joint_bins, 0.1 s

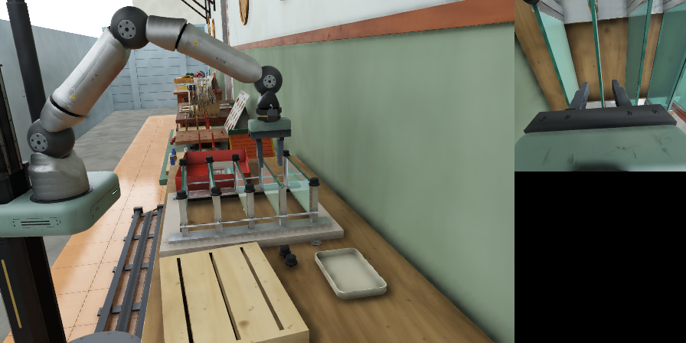R joints 6 39 11 81 -8 61 -94, 639 8 958, 0 0 -100, -98 -18 0, 44. Torso joints 501. Base. Camera 623 -1026 1253, -2 95 -30, 100 1 -4

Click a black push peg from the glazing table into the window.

134 128 128 124 128 132 121 101 128 128 128 128
